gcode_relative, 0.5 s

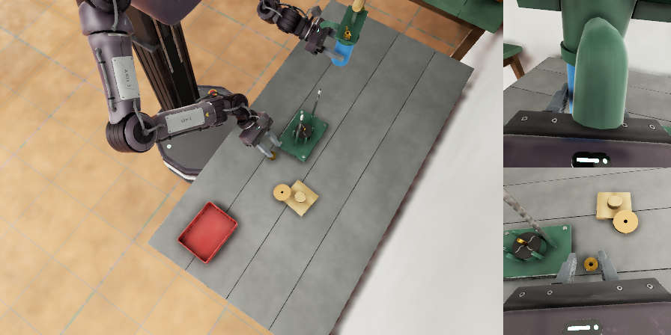R 475 -124 839, 70 0 -71, 0 -100 0, 37. L 496 268 944, 95 18 -25, 19 -98 0, 57. Base. Camera 697 -558 1974, -20 28 -94, 83 56 -1

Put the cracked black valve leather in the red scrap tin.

T1 G91 G1 X-11.2 Y94.9 Z23.0 A0.1 B-0.1 C0.0 S66.4
T2 G91 G1 X0.1 Y0.6 Z-0.2 A0.0 B0.0 C0.0 S39.7
